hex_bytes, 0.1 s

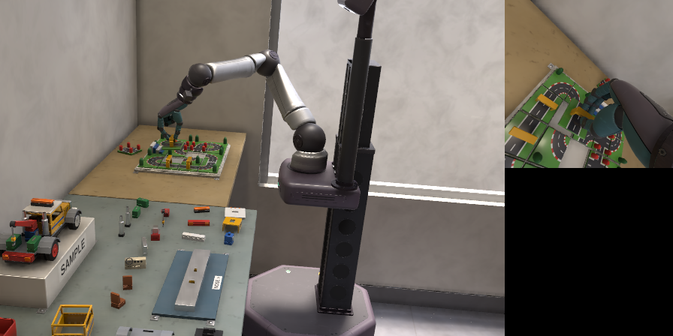R -245 520 1711, 11 99 10, -99 10 5, 9, tips 15 34 124, 24 58 125, 7 58 125, -10 42 57, -22 41 52. Base. Camera 623, 2 34 94, 100 -6 0

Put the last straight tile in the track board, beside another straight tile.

8047FE8968397E17E1FFF800800800800800800800800800800800800800800800800800800
